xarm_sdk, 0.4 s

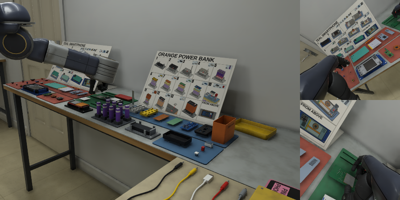R 542 -31 29, 2 9 -100, 100 1 2, 25, tips 16 19 106, 17 75 107, 6 44 74, -10 39 64, -22 39 59. L 268 393 236, 0 0 -100, -100 0 0, 96, tips 15 12 123, 21 -106 124, 4 -106 125, -13 -107 122, -28 -104 102. Base. Camera -256 -1059 385, 74 61 -29, 64 -76 3
right.set_servo_cartesian([541.5, -31.1, 29.0, 178.9, -5.0, 90.5])
right.set_gripper_position(220)
right.move_thumb(16.0, 19.4, 106.3)
right.move_index(16.7, 74.6, 107.2)
right.move_middle(6.4, 43.7, 73.9)
right.move_ring(-9.8, 39.4, 64.1)
right.move_little(-21.7, 39.2, 58.5)
left.set_servo_cartesian([268.0, 393.1, 235.6, 179.9, -0.2, -90.0])
left.set_gripper_position(850)
left.move_thumb(15.0, 12.0, 123.1)
left.move_index(21.1, -105.7, 124.2)
left.move_middle(4.0, -106.2, 125.3)
left.move_ring(-12.6, -106.9, 121.5)
left.move_little(-28.2, -104.4, 102.2)
base.move(0.0, 0.0, 0.0)

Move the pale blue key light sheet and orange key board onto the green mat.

right.set_servo_cartesian([474.4, -66.1, 39.0, 179.4, -12.5, 90.3])
right.set_gripper_position(240)
right.move_thumb(15.8, 17.6, 106.2)
right.move_index(16.4, 76.3, 106.9)
right.move_middle(6.4, 43.9, 74.1)
right.move_ring(-9.8, 40.4, 65.4)
right.move_little(-21.5, 39.3, 58.7)
left.set_servo_cartesian([267.8, 392.9, 235.9, 179.9, -0.1, -90.0])
base.move(0.0, -0.2, 0.0)
